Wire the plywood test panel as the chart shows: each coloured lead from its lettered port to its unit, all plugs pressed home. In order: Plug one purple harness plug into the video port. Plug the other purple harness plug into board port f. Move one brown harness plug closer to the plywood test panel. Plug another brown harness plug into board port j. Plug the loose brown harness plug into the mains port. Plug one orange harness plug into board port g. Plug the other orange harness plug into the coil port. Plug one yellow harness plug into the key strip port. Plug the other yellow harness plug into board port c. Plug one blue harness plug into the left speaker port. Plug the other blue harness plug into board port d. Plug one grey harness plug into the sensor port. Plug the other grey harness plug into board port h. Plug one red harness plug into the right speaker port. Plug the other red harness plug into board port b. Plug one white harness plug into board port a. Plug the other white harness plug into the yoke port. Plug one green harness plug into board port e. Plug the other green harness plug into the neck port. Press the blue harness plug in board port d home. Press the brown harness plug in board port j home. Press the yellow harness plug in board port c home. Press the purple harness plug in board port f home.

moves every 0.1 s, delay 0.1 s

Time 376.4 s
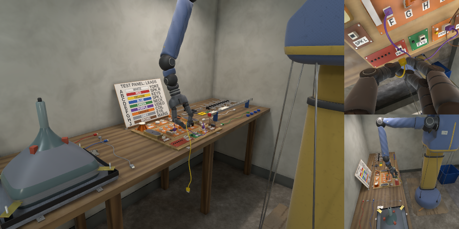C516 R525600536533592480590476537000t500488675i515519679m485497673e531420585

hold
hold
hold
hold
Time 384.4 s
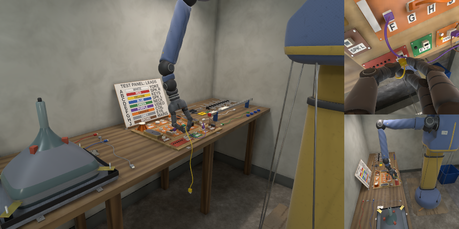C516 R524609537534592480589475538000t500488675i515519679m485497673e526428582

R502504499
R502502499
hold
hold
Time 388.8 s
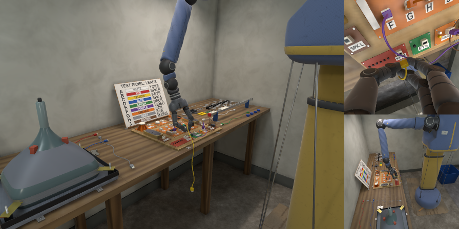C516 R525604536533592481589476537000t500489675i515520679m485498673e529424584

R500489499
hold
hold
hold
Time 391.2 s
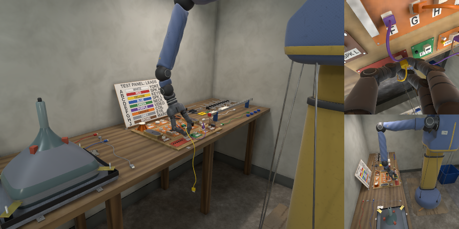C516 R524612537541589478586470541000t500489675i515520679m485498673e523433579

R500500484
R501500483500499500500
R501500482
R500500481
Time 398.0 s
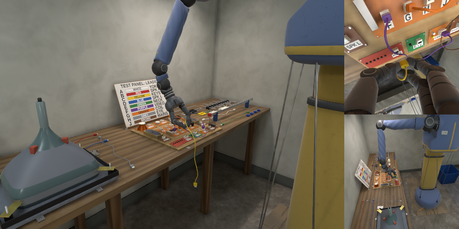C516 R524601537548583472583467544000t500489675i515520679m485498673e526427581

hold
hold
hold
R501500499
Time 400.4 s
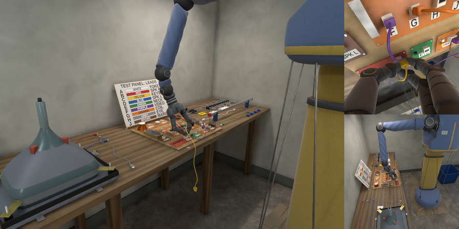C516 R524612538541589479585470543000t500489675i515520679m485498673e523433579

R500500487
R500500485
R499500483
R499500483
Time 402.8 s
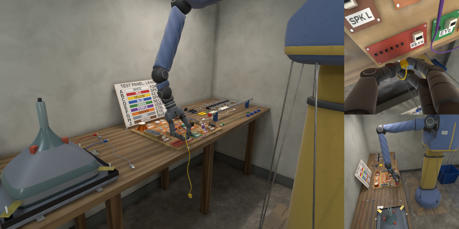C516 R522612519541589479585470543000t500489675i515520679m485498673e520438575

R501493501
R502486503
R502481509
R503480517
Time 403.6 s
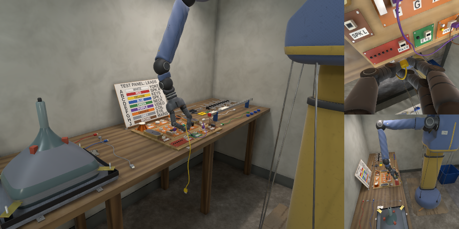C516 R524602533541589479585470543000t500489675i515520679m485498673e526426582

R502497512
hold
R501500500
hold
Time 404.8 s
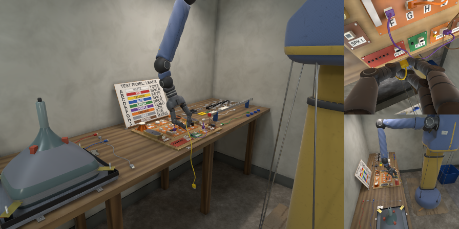C516 R524601536541589479585470543000t500489675i515520679m485498673e527424582

hold
hold
hold
hold
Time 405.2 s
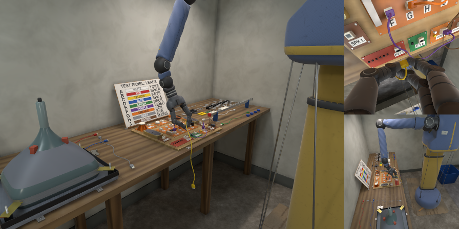C516 R524601536541589479585470543000t500489675i515520679m485498673e527424582

hold
hold
hold
hold
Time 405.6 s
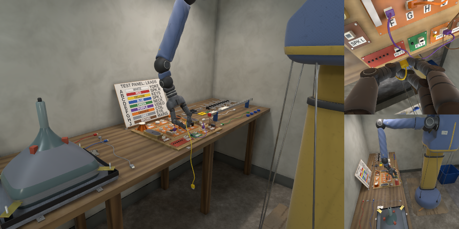C516 R524601536541589479585470543000t500489675i515520679m485498673e527424582

hold
hold
hold
R500504501498500499500
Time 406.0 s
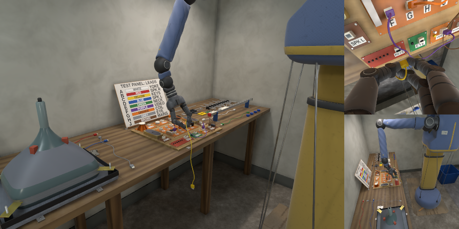C516 R524601536541589479585470543000t500489675i515520679m485498673e527424582

R499509502497501498500
R497515504496501496500
R497519504495501495500
R498519502495500496500
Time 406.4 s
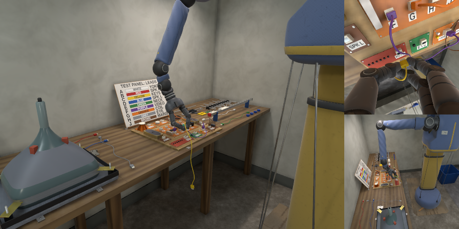C516 R523606537546585474584468544000t500489675i515520679m485498673e524430580

R501516501
R502510500499500500500
R503506499
hold
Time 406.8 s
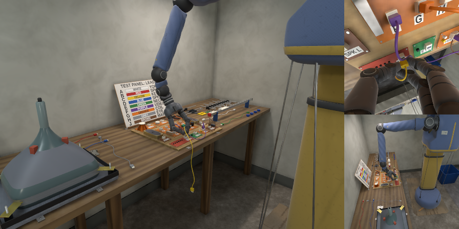C516 R523611537547583471584468544000t500489675i515520679m485498673e522435578

hold
hold
R501500499
hold
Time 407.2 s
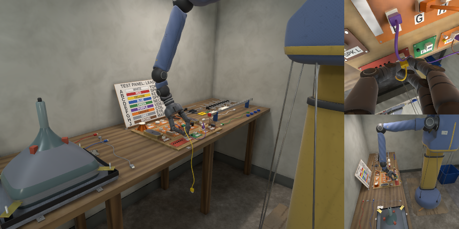C516 R523611537547583472584468544000t500489675i515520679m485498673e522435578

hold
R501501499
R502501498
R502502498
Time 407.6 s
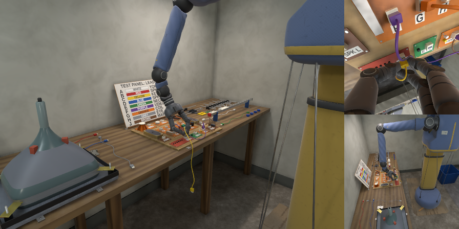C516 R523612537547583472584468544000t500489675i515520679m485498673e522435578

R503502498
R502503499
R502503499
R501503500
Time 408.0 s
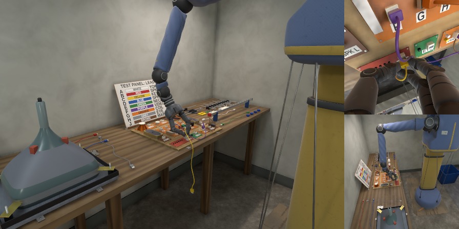C516 R523613536547583472584468544000t500489675i515520679m485498673e522436577

R501503500
R501500500
hold
hold
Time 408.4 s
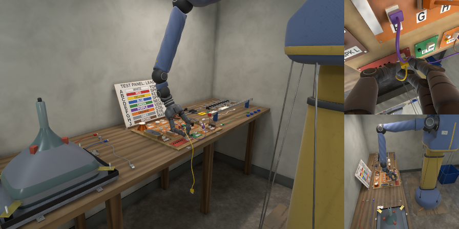C516 R523613536547584472584468544000t500489674i515520680m485498673e522436577

hold
hold
hold
R502502499
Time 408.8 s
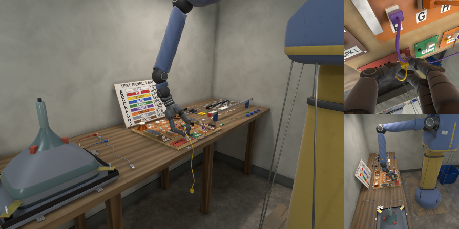C516 R523613536547584472584468544000t500489674i515520680m485498673e522436577

R502504499
R501505500
R501506500
R501508499
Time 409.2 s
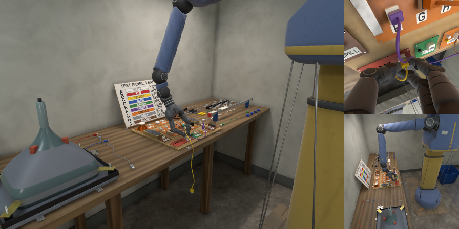C516 R523614536547583472584468544000t500490674i515521680m485498673e521437577

R501509499
R501509499
R502509499
hold
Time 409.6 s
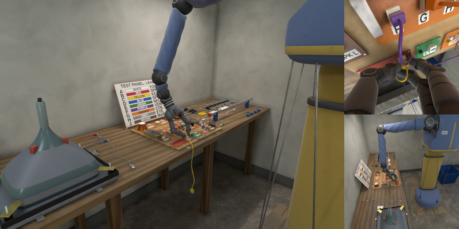C516 R523615536547583472584468544000t500490674i515521679m485498673e521439576

hold
hold
hold
hold
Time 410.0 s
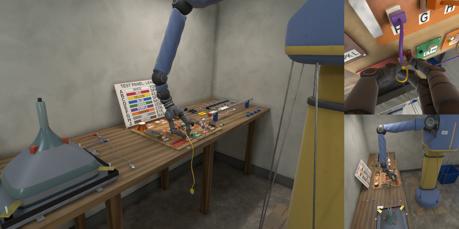C516 R523615536547583472584467544000t500490674i515521679m485498673e521439576

R501503499
R501501499
R501500499
R501499500t500520489
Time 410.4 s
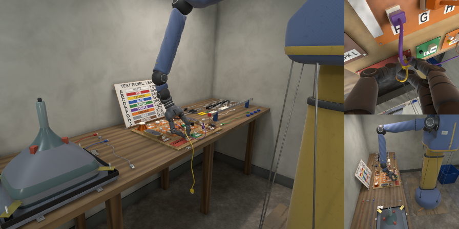C516 R524615536547583472584468544000t500490674i515521680m485498673e521438577

Rt500512494i500479492m500499499
R501499499t500496500i500494496m500515503
Rt500484502i500504498m500526504
Rt500482502i500505498
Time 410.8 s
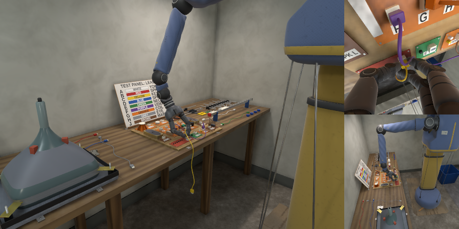C516 R524615536547584472584468544008t500485675i515522679m485510675e521438577

Rt500485502i500505499m500516502
Rt500495501m500507501
Rt500497501i500501500
Rt500497501
Ri500499500
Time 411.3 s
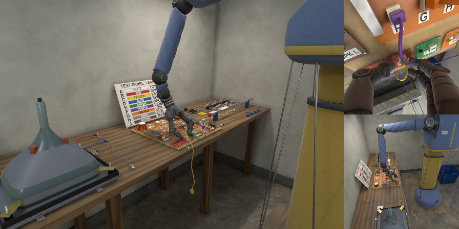C516 R523614536547584471584468544029t500474676i515527678m485525678e521437577

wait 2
R500498501t500496502
R497493503
R494483504t500496501
R492473505t500497500i500503501m500504501
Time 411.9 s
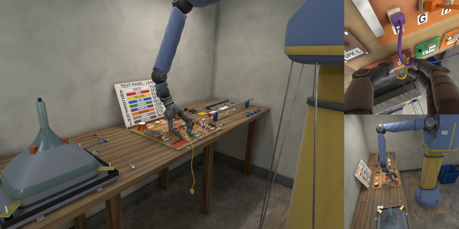C516 R522613537547584472584468544032t500470678i515526678m485525678e521436577

R493462506t500499499m500504500
R494454504m500503500
R498449502501501499500i500501500
R501449500502503499500t500499500i500503500m500502500
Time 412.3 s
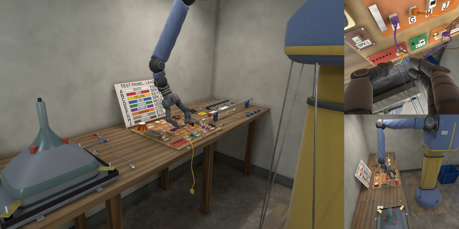C516 R519593539546584472584468544037t500469677i515529678m485529678e528421583

R505458498504507498500
R507471495507512498500
R511488491511518497500t500499500e511490507
R512500489514523497500
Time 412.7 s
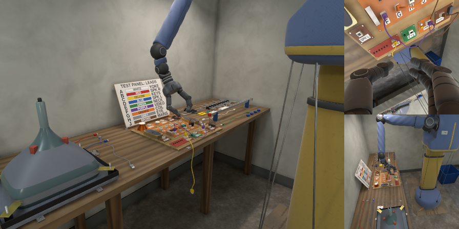C516 R521580537544586473589462525040t500468677i515531679m485531678e535410587

R514507488515527497500
R515510489516529498500
R515510488516529499500
R515510488515529499500
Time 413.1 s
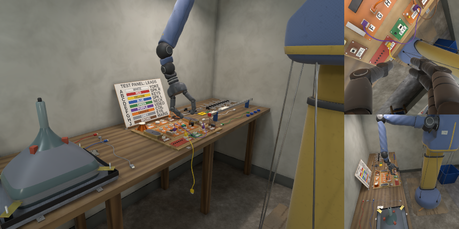C516 R526584532537590477589458480041t500468677i515531679m485531678e536410588

R514510488515530499500
R514511488514531499500
R515511487513531500500
R515511487513531501500e500506501
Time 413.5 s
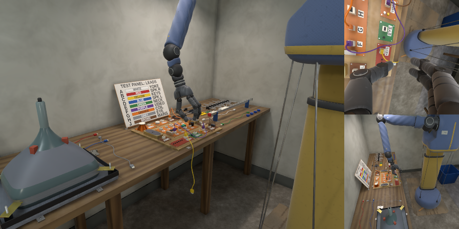C516 R531588528531593481572464441041t500468677i515531679m485531678e536411588

R515511487512531501500e499508500
R515511488511531501500e498510499
R516511488510531501500e496509498
R514510487510532502500
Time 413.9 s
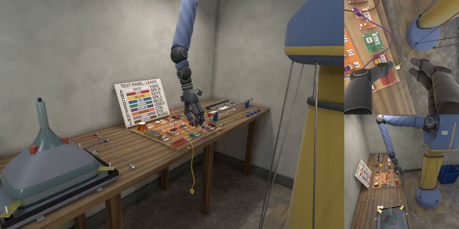C516 R537593522521597486533480408041t500468677i515531679m485531678e534416587

R515510488510532502500
R515511488509532503500
R515511488508532503500
R515511488507532503500
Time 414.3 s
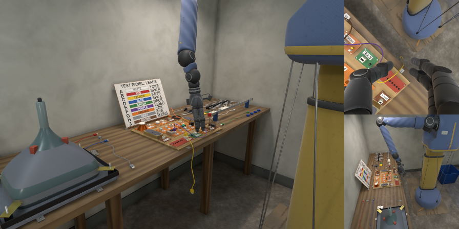C516 R542597518513599492488493401041t500468677i515531679m485531678e530421585

R515511487506532504500
R515512488506532505500
R514513487505531505500
R513515488505530505500
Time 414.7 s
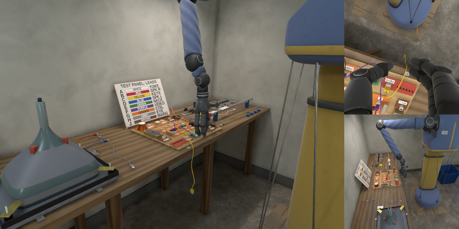C516 R548602512505600496445500416041t500468677i515531679m485531678e526429581

R511521492505524506500
R509529493505518507500
R506538495505510508500
R504545497505505508500
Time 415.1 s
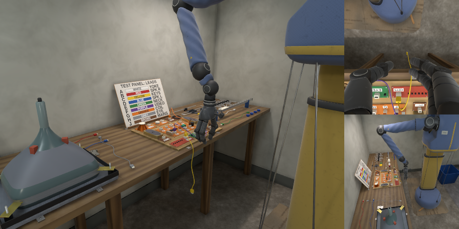C516 R551614510496600504425499434041t500468677i515531679m485531678e519444574

R502549499506501508500e485549474
R501550500506500508500e487550471
R501550499506500508500e491550471
R503550501506500508500e495551470
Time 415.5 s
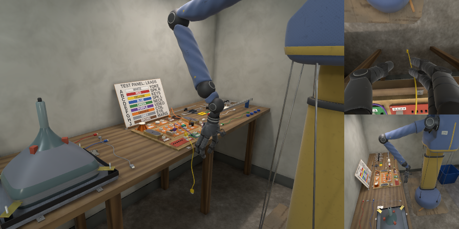C516 R551635510485598512424496435041t500468677i515531679m485531678e514466563

R502551500506499508500e498551471
R501549499506499508500e502550471
R501544499506500507500e504544474
R501538500505500506500e505537477
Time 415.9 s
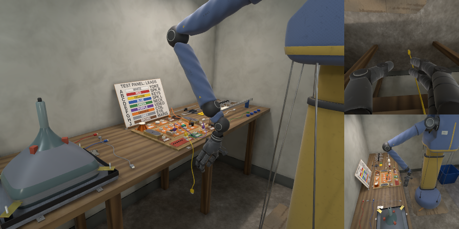C516 R551655510475595520424494435041t500468677i515531679m485531678e514487550

R501528500504500504500
R501517500502500503500
R500507500501500502500
R501503500
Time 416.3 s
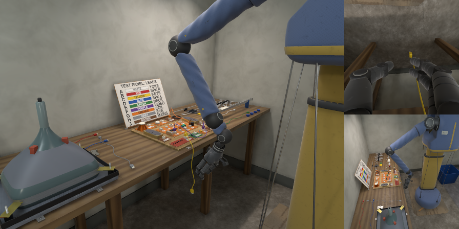C516 R551663510471593523425493435041t500468677i515531679m485531678e516496545

hold
hold
R500501500501497499500t500499500m500501500
R499503501502493498500
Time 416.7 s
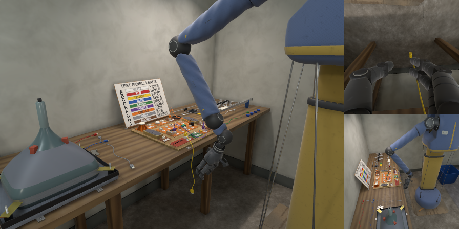C516 R551663510471593523426493433041t500467677i515531679m485531678e516496545

R497505503504487497500
R495507504506481497500m500501500e491499488
R492509505508475496500e488500482
R491511506509471495500e492501487
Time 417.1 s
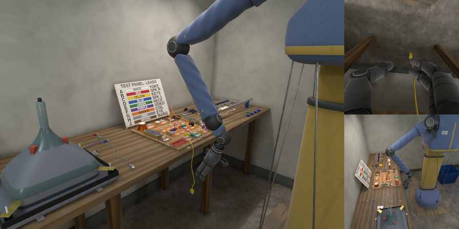C516 R548666512469592523445503416042t500467677i515531679m485532678e513496540

R492512507510470494500e497501495
R492512508510470494500e501502500
R492511507510469494500e502502502
R491511507510469494500e502502501
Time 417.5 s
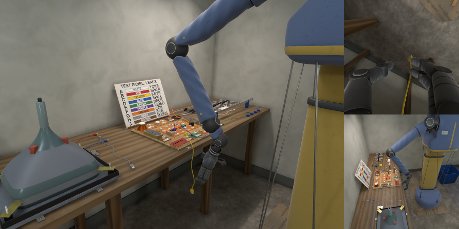C516 R544671515468592522488519403042t500467677i515531679m485532678e513498538

R491512506510470494500e502502501
R491512505510471495500e503503501
R491513501508475496500e503505499
R491514497506480497500e500506493
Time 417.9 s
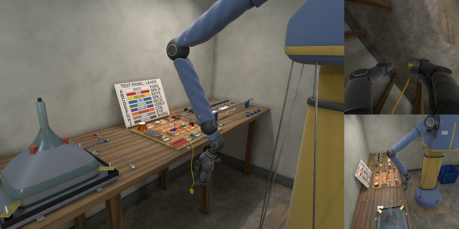C516 R540676517466592521529531409042t500467677i515531679m485532678e514500538

R491514494504487498500
R491512492503492499500
R494509492
R497507493
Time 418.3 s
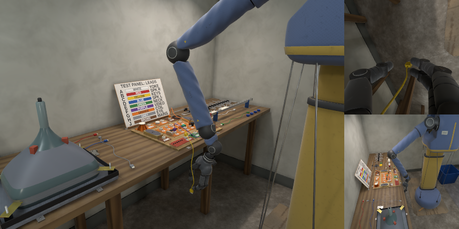C516 R536681514466592520542534416042t500467677i515531679m485532678e513503533

R499503497
hold
hold
hold
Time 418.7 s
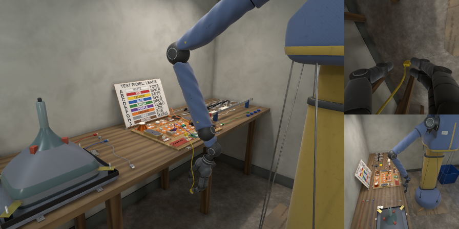C516 R536681513466592520542534416042t500467677i515531679m485532678e514504533

R499504498t500506500i500495500m500495500
R496507496500501501500
R495511493500502502500m500495500
R495513492499501502500t500503499i500497499
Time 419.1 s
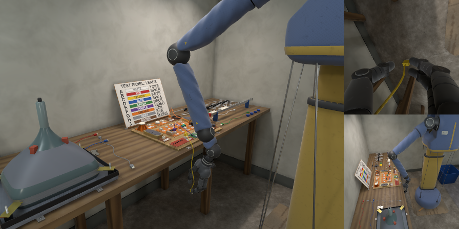C516 R534684512465591520540534415032t500472677i515527678m485528678e514506531

R496512493t500501500i500499500
R497508497500500501500
Rt500499500
hold
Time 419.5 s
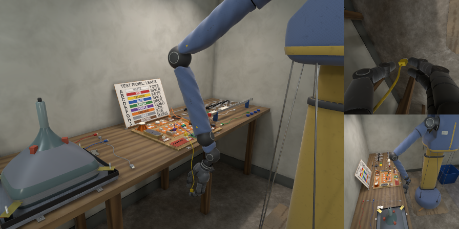C516 R533688510464591520539534415030t500473677i515526678m485526678e516509529

hold
Rt500505500i500494500m500495500
Rt500505500
Ri500494500m500495500
Rt500505500i500494500m500495500
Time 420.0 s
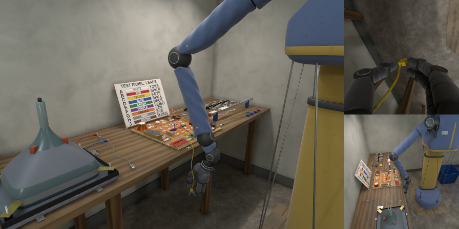C516 R533687510464591520539534415023t500477676i515521678m485523678e516509529

Ri500494500m500495500
Rt500505500i500494499m500495500
Rt500499500i500499499m500495500
Rt500499500m500495500
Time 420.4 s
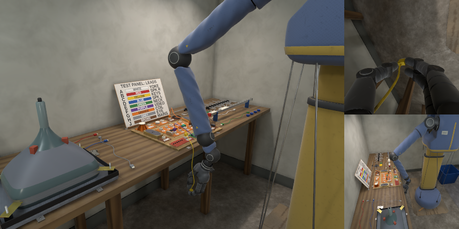C516 R533687510464591520539534415014t500480677i515517679m485517678e516509529

Rm500495500
Rm500495500
Rm500495500
Rm500495500
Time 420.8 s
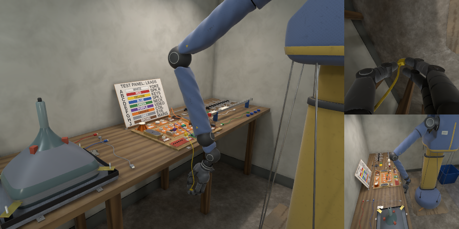C516 R533687510464591520539534415013t500479677i515517678m485511678e516509529

Rt500504499i500498499m500499499
Rt500508497i500495498m500497498
Rt500512495i500491497m500494496
hold
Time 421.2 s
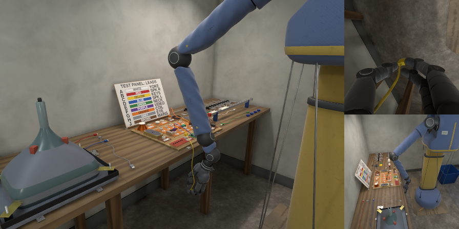C516 R533687510464591520539534415008t500481676i515517678m485507677e516509529

Rt500509497i500489496
Rt500507498m500498500
hold
Ri500488496
